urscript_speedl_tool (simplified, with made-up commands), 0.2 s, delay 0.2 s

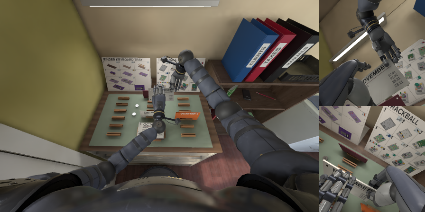R 79 497 485, -18 85 -49, 2 50 87, 0, tips 15 38 124, 21 53 125, 4 53 125, -12 47 122, -27 49 109. L 16 521 456, 1 50 87, -1 87 -50, 96, tips 15 19 119, 20 -109 123, 4 -113 122, -12 -114 118, -28 -111 97. Base. Head 0 54. Camera 716, 0 81 58, 100 0 0

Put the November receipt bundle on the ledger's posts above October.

right: speedl(in_tool([0.000, 0.000, 0.000, 0.00, 0.00, 0.00]), a=5)
right: rq_move(255)
right: set_thumb([0.000, 0.000, 0.000])
right: set_index([0.000, 0.000, 0.000])
right: set_middle([0.000, 0.000, 0.000])
right: set_ring([0.000, 0.000, 0.000])
right: set_little([0.000, 0.000, 0.000])
left: speedl(in_tool([-0.002, -0.007, 0.027, -0.05, 0.08, -0.04]), a=5)
left: rq_move(22)
left: set_thumb([0.000, -0.007, 0.003])
left: set_index([-0.002, 0.009, 0.002])
left: set_middle([0.000, 0.025, 0.001])
left: set_ring([0.000, 0.026, 0.000])
left: set_little([0.000, 0.007, 0.003])
set_base([0.000, 0.000, 0.00])
set_head([0.00, 0.00])
